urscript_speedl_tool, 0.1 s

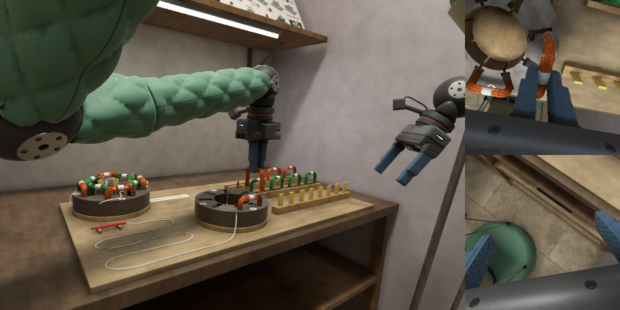R 368 121 636, -54 84 5, 10 0 99, 110. L 69 141 716, 0 100 0, 81 0 59, 12. Base. Camera 1115, 1 15 99, 100 -6 0

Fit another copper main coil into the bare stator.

speedl(in_tool([0.000, 0.000, 0.000, 0.00, 0.00, 0.00]), a=5) # right
rq_move(0) # right
speedl(in_tool([0.000, 0.000, 0.000, 0.00, 0.00, 0.00]), a=5) # left
rq_move(255) # left
set_base([0.000, 0.000, 0.00])
